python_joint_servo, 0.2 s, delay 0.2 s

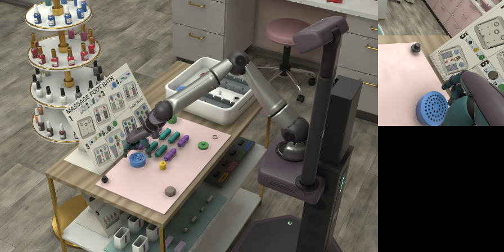R joints 3 52 56 83 -71 39 44, 599 332 48, 0 0 -100, 86 50 0, 56, tips 15 -2 125, 15 95 126, 6 43 74, -10 40 66, -21 39 60. Torso joints 549. Base. Camera -449 1700 1474, 41 -69 -60, -86 -51 0
arm.servo_j([0.060, 0.902, 0.977, 1.442, -1.238, 0.673, 0.775])
arm.gripper.move(0.056)
arm.move_thumb(0.015, -0.002, 0.125)
arm.move_index(0.015, 0.095, 0.126)
arm.move_middle(0.006, 0.043, 0.074)
arm.move_ring(-0.010, 0.040, 0.066)
arm.move_little(-0.021, 0.039, 0.060)
torso.move(0.549)
base.move(0.000, 0.000, 0.000)

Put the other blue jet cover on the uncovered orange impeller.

arm.servo_j([0.048, 0.914, 0.941, 1.462, -1.271, 0.632, 0.814])
arm.move_little(-0.021, 0.039, 0.059)
